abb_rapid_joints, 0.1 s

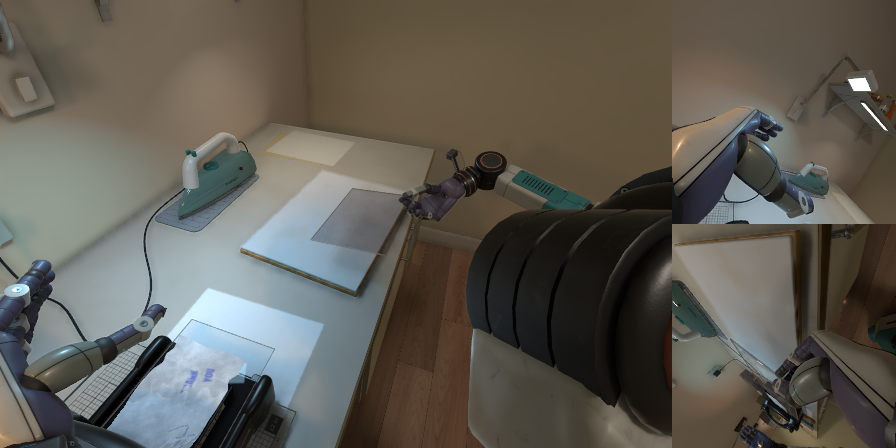R joints 39 24 -34 77 105 -73 96, 540 15 93, -13 94 33, 5 34 -94, 0, tips 16 42 122, 21 56 121, 4 53 122, -12 51 117, -27 54 107. L joints -29 12 79 126 108 -48 19, 251 523 267, 89 -44 -15, -46 -83 -32, 93, tips 15 10 122, 21 -103 119, 4 -105 123, -13 -106 119, -28 -102 98. Torso joints 331. Camera -15 364 521, 74 -24 -62, -30 -95 1
T_ROB_R: MoveAbsJ [39.2,23.5,-34.0,77.4,105.4,-72.7,96.5], vmax, fine, tool0;
T_ROB_R: g_MoveTo 0.0;
T_ROB_R: Set_thumb [16.2,41.9,121.8];
T_ROB_R: Set_index [20.5,55.9,121.2];
T_ROB_R: Set_middle [3.9,53.0,122.4];
T_ROB_R: Set_ring [-11.9,51.4,117.5];
T_ROB_R: Set_little [-27.3,53.8,107.0];
T_ROB_L: MoveAbsJ [-28.7,11.7,79.0,126.0,107.8,-47.7,19.2], vmax, fine, tool0;
T_ROB_L: g_MoveTo 93.1;
T_ROB_L: Set_thumb [15.0,9.7,122.0];
T_ROB_L: Set_index [21.3,-103.4,119.1];
T_ROB_L: Set_middle [4.0,-104.9,122.9];
T_ROB_L: Set_ring [-12.6,-105.6,119.4];
T_ROB_L: Set_little [-28.3,-101.5,98.4];
Set_torso [331.2];

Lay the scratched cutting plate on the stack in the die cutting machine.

T_ROB_R: MoveAbsJ [38.4,23.1,-34.5,79.3,104.5,-71.4,97.9], vmax, fine, tool0;
T_ROB_R: Set_thumb [17.7,70.5,105.3];
T_ROB_R: Set_index [20.3,45.9,117.7];
T_ROB_R: Set_middle [4.8,44.7,118.1];
T_ROB_R: Set_ring [-11.9,50.8,117.4];
T_ROB_R: Set_little [-27.4,53.7,107.1];
T_ROB_L: MoveAbsJ [-28.7,11.7,79.0,126.0,107.9,-47.8,19.2], vmax, fine, tool0;
